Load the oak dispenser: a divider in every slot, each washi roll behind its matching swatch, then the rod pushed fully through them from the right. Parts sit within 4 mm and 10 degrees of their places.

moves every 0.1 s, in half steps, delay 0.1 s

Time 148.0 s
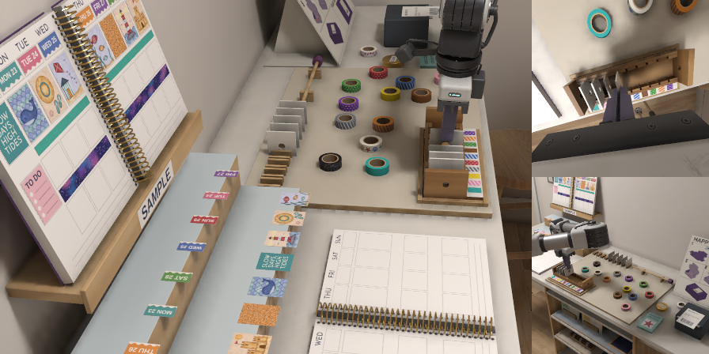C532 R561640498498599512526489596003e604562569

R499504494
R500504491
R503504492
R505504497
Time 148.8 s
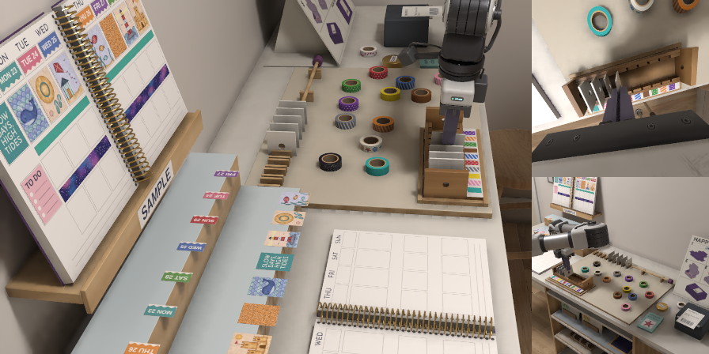C532 R562642497497599512526489596003e603562569

R499506498489492497500
R497506504486500494500
hold
R498502501
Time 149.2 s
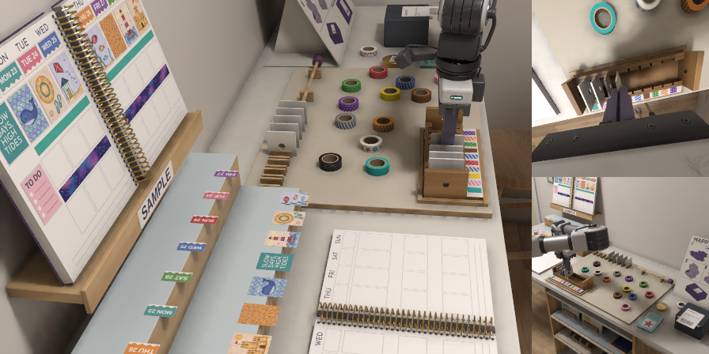C532 R562642498499600506521494598003e607564571

hold
hold
R498506501496500500500
R499512503491502500500
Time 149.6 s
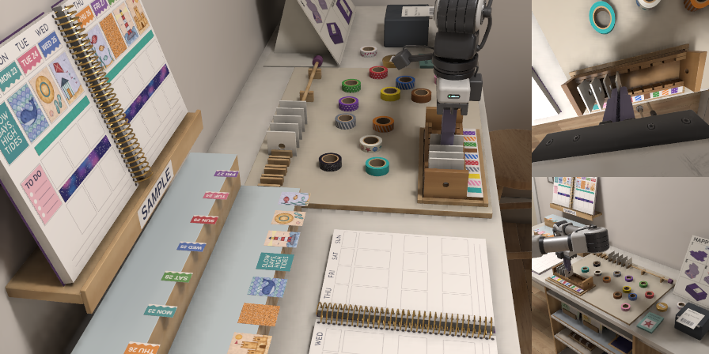C532 R562643498500600505522495597003e607565571

R501514502
R500510500497500499510
hold
hold
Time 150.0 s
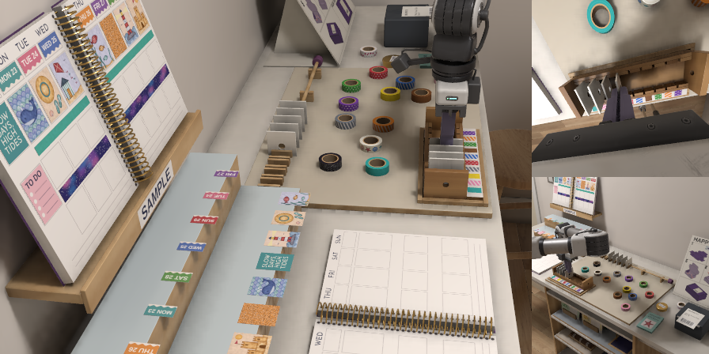C532 R561645498500600501522499597003e609567572

hold
hold
hold
hold
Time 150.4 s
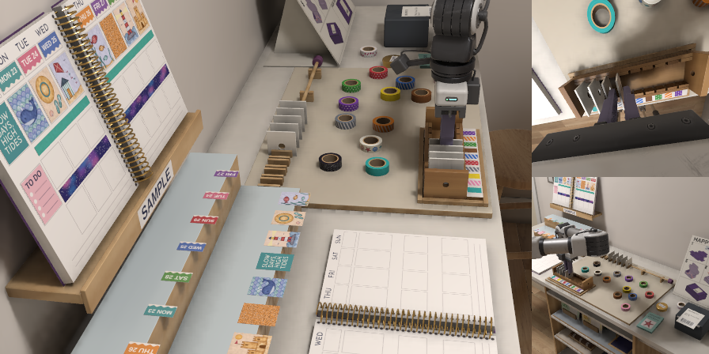C532 R561645498500600501522499597013e609567572

hold
hold
hold
R492488502
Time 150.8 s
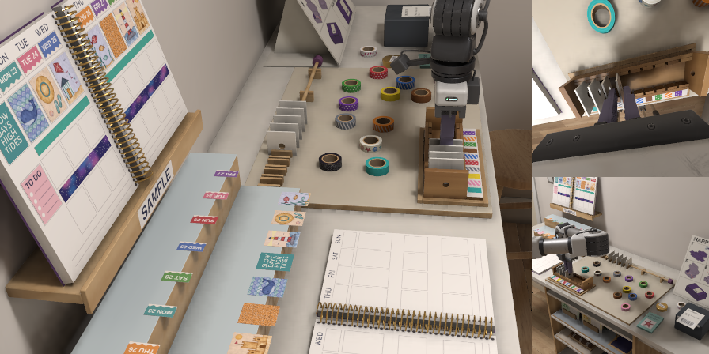C532 R561645498500600501522499597013e609567572

R479474507
R449468515
R422472522500500500503
R403484530
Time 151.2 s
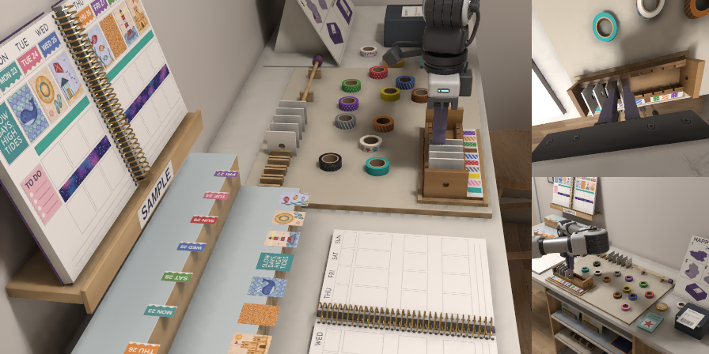C532 R556641500500600500522500597013e608565571

R394496534
R391502538
R390504539
R390504541e451520471
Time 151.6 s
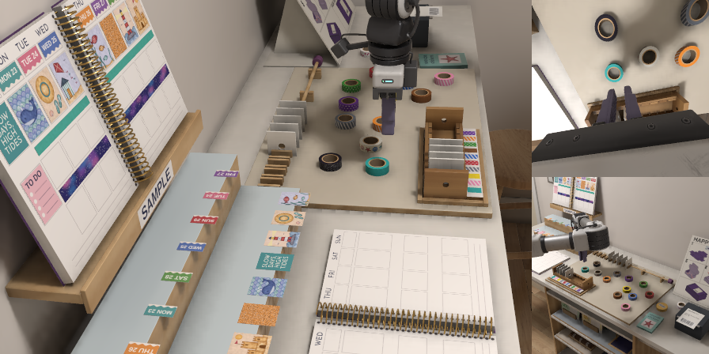C532 R535639506500600500522500597016e600566567

R390504541
R392504540
R391506538
R393512537
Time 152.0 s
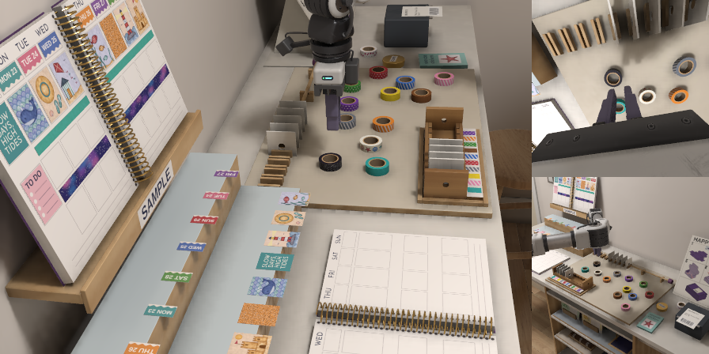C532 R512639515500600500522500597016e589569560

R401516535
R431516527
R461512516
R483506506
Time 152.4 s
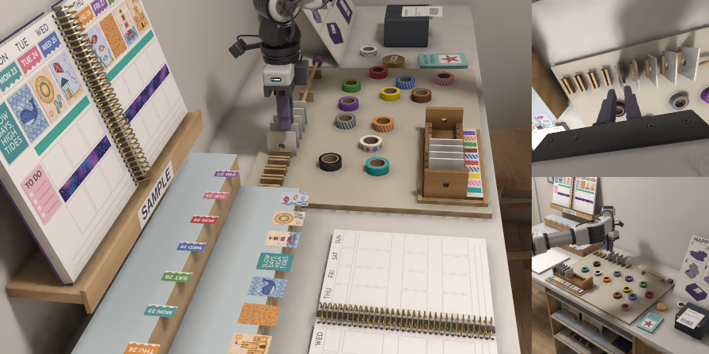C532 R492641521500600500522500597016e578573550

R495502503
hold
hold
hold
R500508500
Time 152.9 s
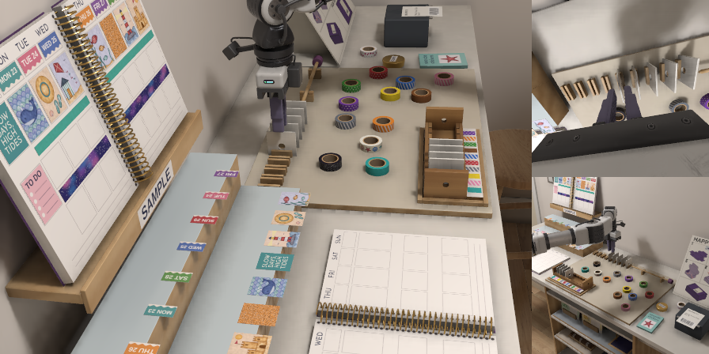C532 R490641522499600500522500598016e577573548

R500518500
R502526499
R501526497
R501520497
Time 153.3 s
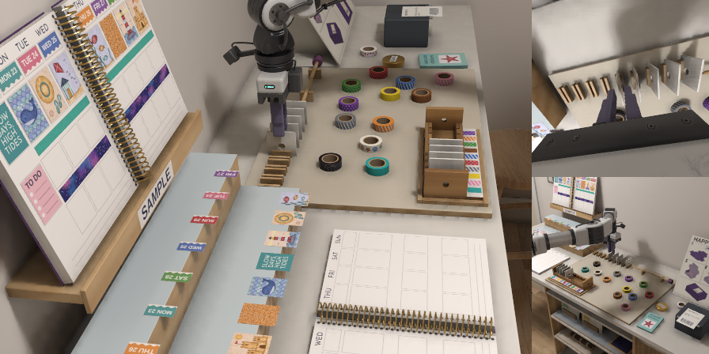C532 R490644522499600500522500598016e577575548

R500512500
hold
hold
R500500500502500499485
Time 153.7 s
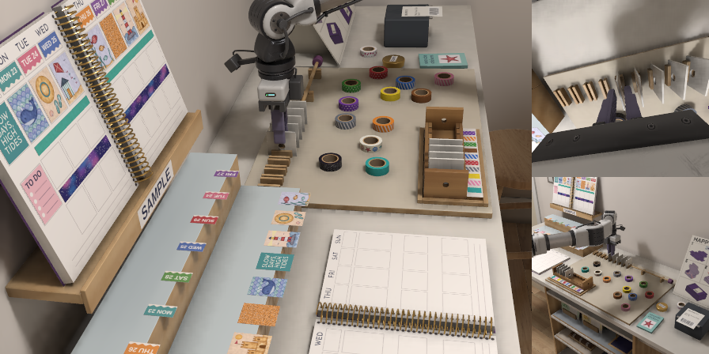C532 R490647522499600500522500598016e577576548

hold
hold
hold
hold
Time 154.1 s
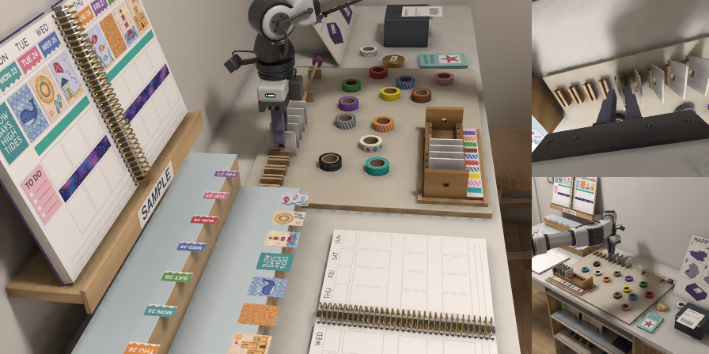C532 R490647522499600501522499597014e576576548

hold
hold
hold
R502482499
R508466498
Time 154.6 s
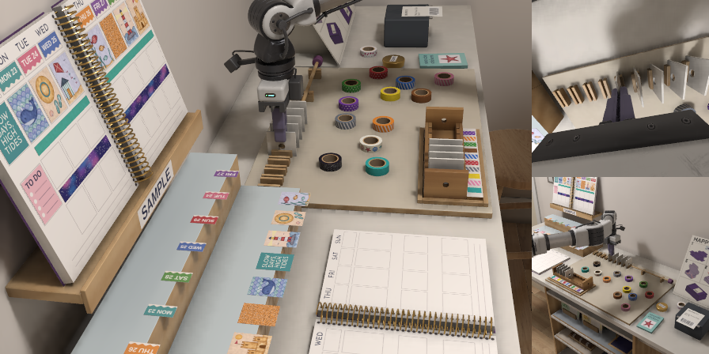C532 R490647522499600501522499597003e576576548

R533460490501502502500
R565466482503502501500
R594474476505502502500
R609482471505502502500
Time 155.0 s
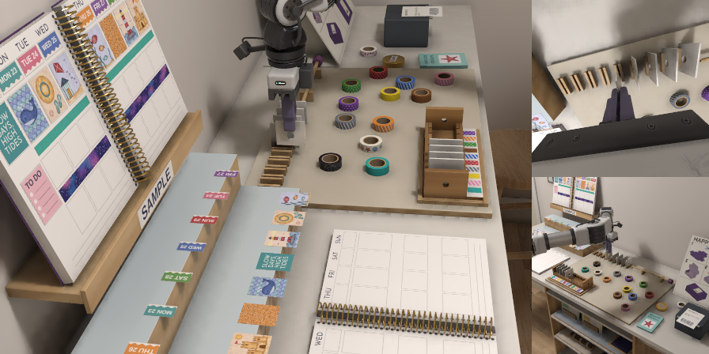C532 R497641520498600502523498597003e581571553

R616486467506502499500
R618488466506502499500
R619490468506502499500
R619490468504502500500
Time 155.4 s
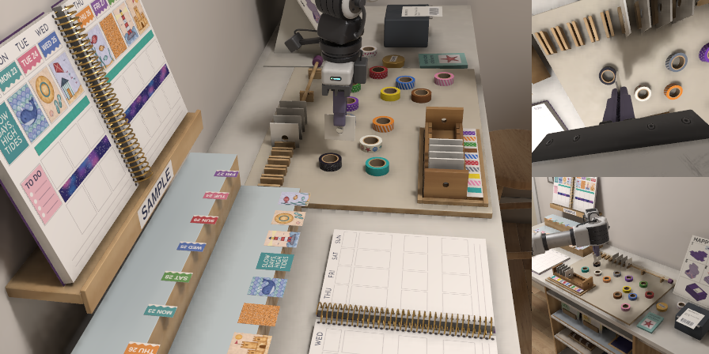C532 R521638514498600507524493597003e593565563

R619490468504502500500e550482526
R617494469504502500500
R615500470
R608504474
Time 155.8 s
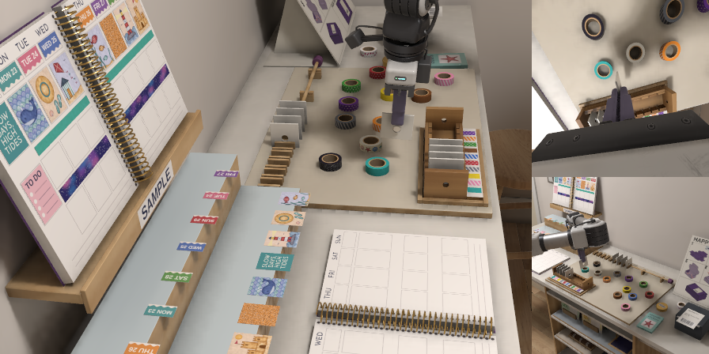C532 R545636507497599511526490596003e604560569

R580510481
R545516488
R519516493
R505512497
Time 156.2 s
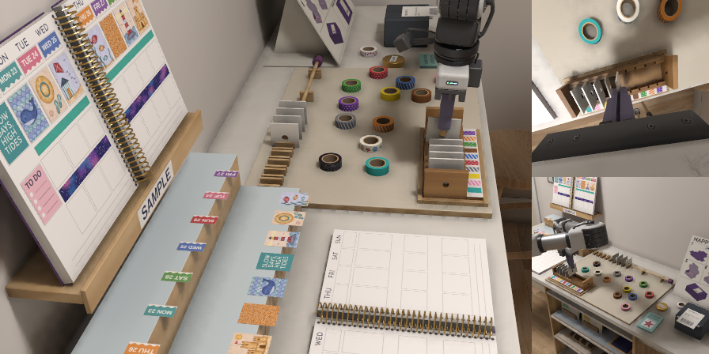C532 R562638503497599512526489596003e610559571

hold
hold
hold
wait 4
R501504502
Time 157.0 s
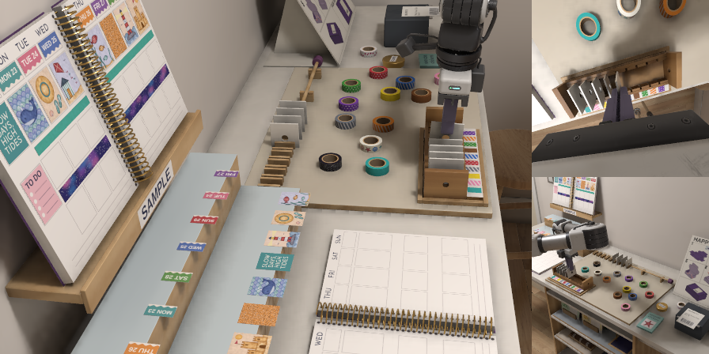C532 R563640503498599511526489596003e610560571

R499508503
R498510501
R499506498
R500504496
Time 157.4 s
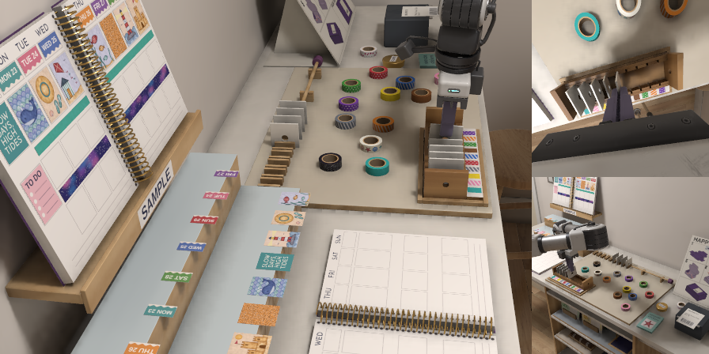C532 R562641503498599512526489596003e609560571

R500504491
R503504492500500500500
R507504496
R506504499
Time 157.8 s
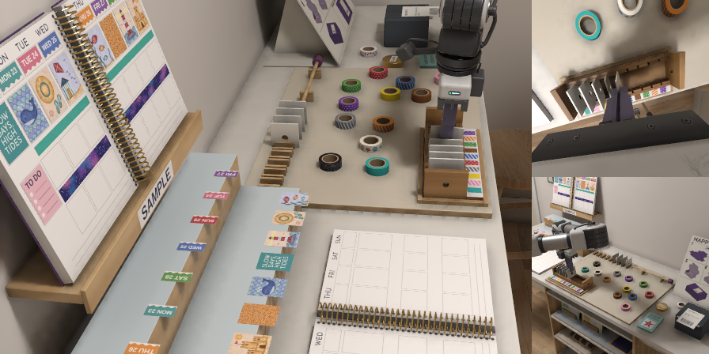C532 R563642503498599513526488596003e608561571

R502504499497500499500
R501504497496494497500
R500504496495488498500
R499508498489492497500
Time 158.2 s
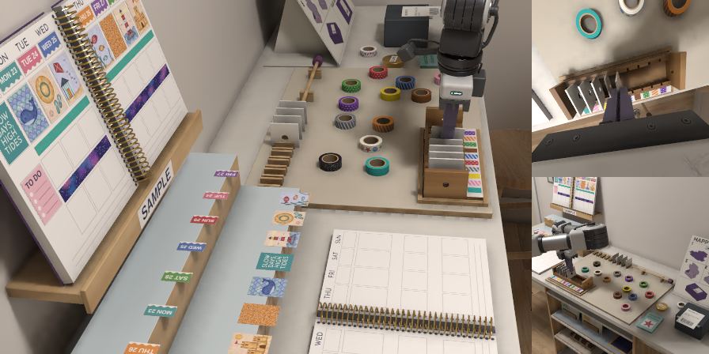C532 R563642503497599511523489597003e609561571

R497508504486500494500
hold
hold
hold
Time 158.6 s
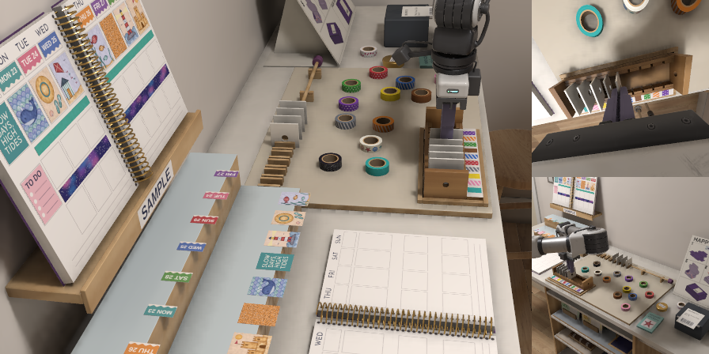C532 R563643503500600505522495597003e612563573

R500506500496500500500
R499512503491502500500
R499514503
R500510500497500499510
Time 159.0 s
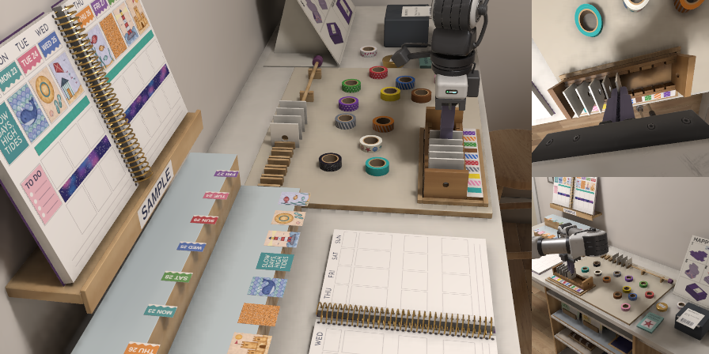C532 R563645504500600501523499597003e614565574

hold
hold
hold
hold
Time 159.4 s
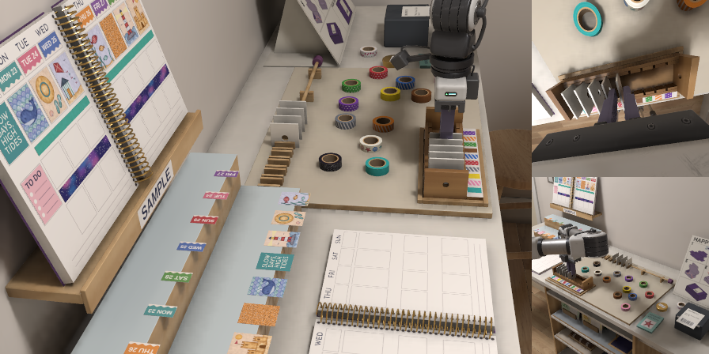C532 R563645503501600501522499597013e614566574

hold
hold
hold
hold
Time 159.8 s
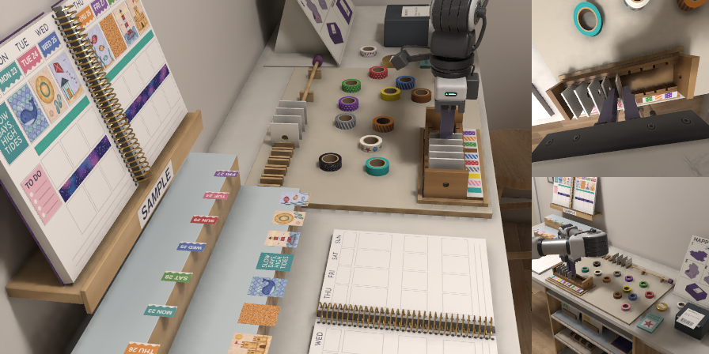C532 R563645503501600501522499597013e614566574

hold
R492488502
R479474507
R449468515
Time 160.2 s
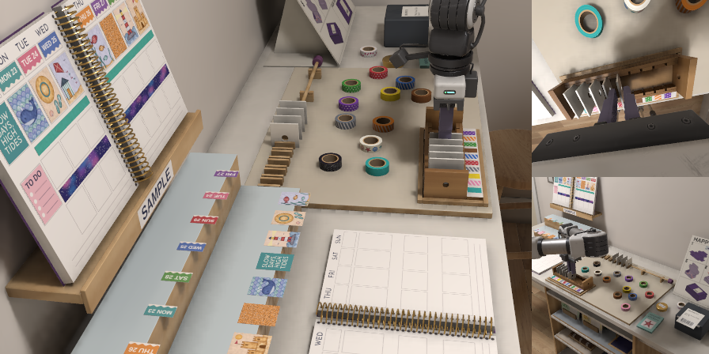C532 R561644504500600501522499597013e614565574

R422472522500500500503e472502490
R401484531e464508487
R396496538
R392500544
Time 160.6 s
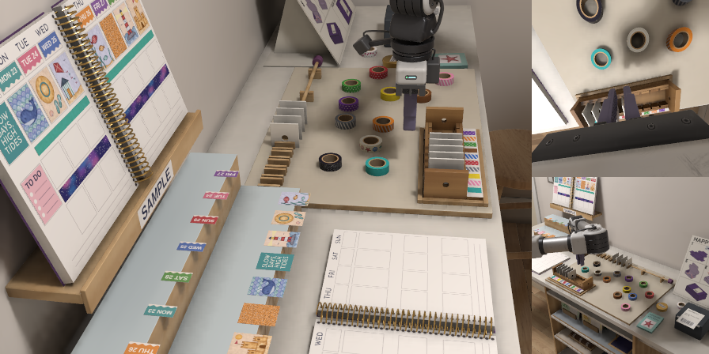C532 R545639509501600501522499598016e609565572

R392502544
R392504544
R392504544
R392504544
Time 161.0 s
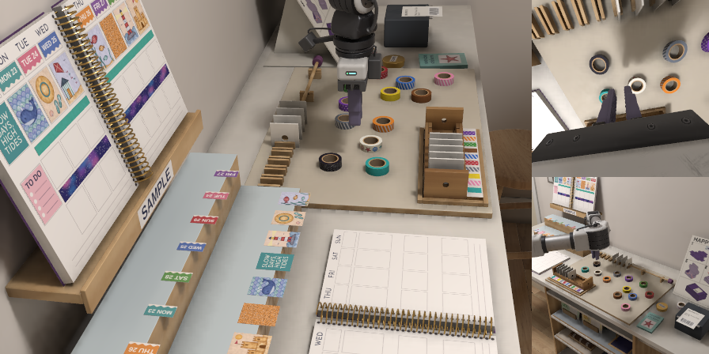C532 R522639518501600500522499598016e599567567

R392504544
R395508545
R402514542
R431516529
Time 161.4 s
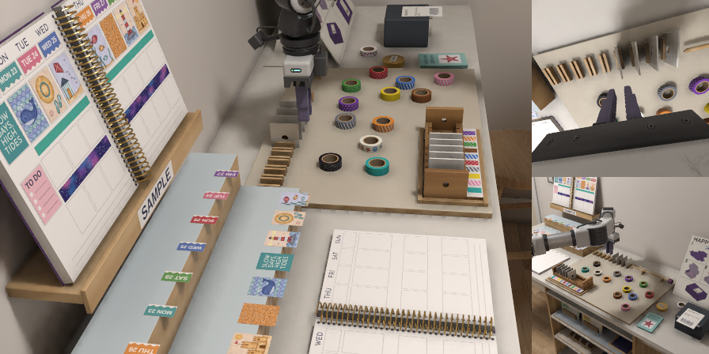C532 R497640528500600500522500598016e583571555

R461512516
R484506508
hold
R501502502501502502500
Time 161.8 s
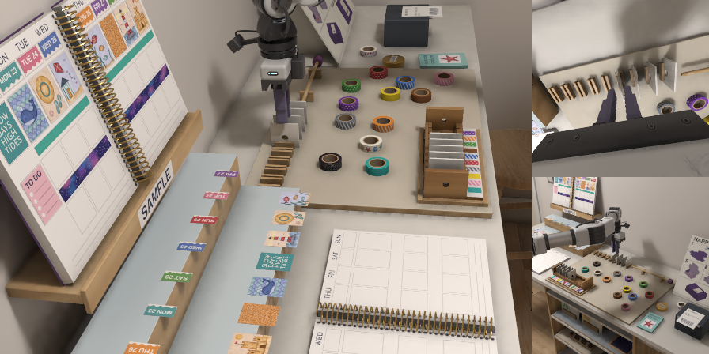C532 R492641530500600501522500598016e580573551

hold
R500500500
hold
hold
